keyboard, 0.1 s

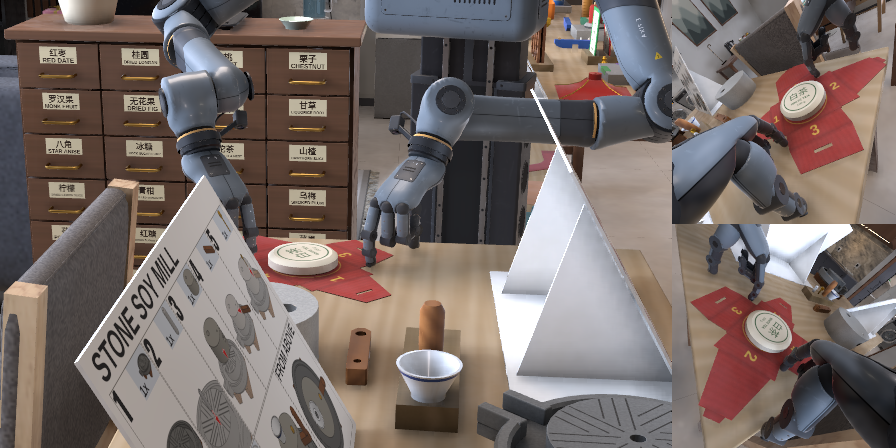R -152 536 1547, -4 100 7, 54 8 -84, 50, tips 17 1 124, 28 90 125, 6 44 75, -13 40 67. L 92 537 1534, 3 100 5, 63 -5 78, 50, tips 17 -1 124, 28 -91 125, 6 -44 75, -13 -40 67. Base. Camera 555, 0 31 95, 100 -1 0

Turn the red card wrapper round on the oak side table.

R> d8 s14 q1 z2 L> d5 w6 q1 x1
